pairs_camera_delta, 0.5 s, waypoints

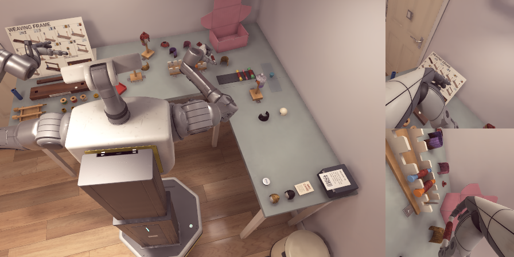R 118 -422 1515, 74 20 64, -19 -86 48, 48, tips 11 7 134, 17 94 136, 7 48 68, -11 47 60. L -608 -357 1124, 56 -37 74, 82 39 -42, 104, tips 9 10 133, 25 -112 135, 6 -113 135, -11 -113 131. Base. Camera 1954, -1 -53 -85

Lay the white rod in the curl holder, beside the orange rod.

R: position x=-72 y=-24 z=+36 rotation rx=+0.0 ry=+0.5 rz=-1.0 grip=-15 thumb thumb_x=+2 thumb_y=+31 thumb_z=-4 index index_x=+1 index_y=-28 index_z=-3 middle middle_x=+0 middle_y=+0 middle_z=+0 ring ring_x=+0 ring_y=+0 ring_z=+0 | L: position x=+0 y=+0 z=+0 | base forward=+0 left=+0 turn_left=+0.0
